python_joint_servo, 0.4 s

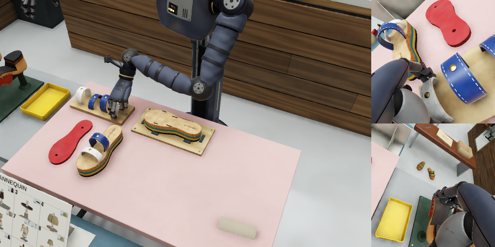R joints 3 110 11 116 95 -61 32, 469 -391 1204, 0 0 -100, 100 0 0, 96, tips 15 -12 123, 21 106 124, 4 106 125, -13 107 122, -28 104 102. L joints 40 4 -76 97 2 -101 86, 455 -60 855, 1 1 -100, -98 -22 -1, 74, tips 15 -4 125, 24 -93 126, 6 -93 126, -10 -40 65, -22 -39 59. Torso joints 756. Base. Camera 1164 813 1919, -55 -41 -73, -60 80 1
right.servo_j([0.056, 1.911, 0.191, 2.023, 1.657, -1.071, 0.564])
right.gripper.move(0.096)
right.move_thumb(0.015, -0.012, 0.123)
right.move_index(0.021, 0.106, 0.124)
right.move_middle(0.004, 0.106, 0.125)
right.move_ring(-0.013, 0.107, 0.122)
right.move_little(-0.028, 0.104, 0.102)
left.servo_j([0.698, 0.077, -1.326, 1.688, 0.039, -1.764, 1.497])
left.gripper.move(0.074)
left.move_thumb(0.015, -0.004, 0.125)
left.move_index(0.024, -0.093, 0.126)
left.move_middle(0.006, -0.093, 0.126)
left.move_ring(-0.010, -0.040, 0.065)
left.move_little(-0.022, -0.039, 0.059)
torso.move(0.756)
base.move(0.000, 0.000, 0.000)

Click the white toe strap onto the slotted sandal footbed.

right.servo_j([0.053, 1.913, 0.192, 2.022, 1.657, -1.070, 0.564])
left.servo_j([0.699, 0.077, -1.326, 1.687, 0.039, -1.764, 1.497])
left.gripper.move(0.057)
left.move_thumb(0.019, -0.058, 0.110)
left.move_index(0.022, -0.065, 0.124)
left.move_middle(0.006, -0.065, 0.120)
left.move_ring(-0.010, -0.040, 0.061)
left.move_little(-0.020, -0.040, 0.055)
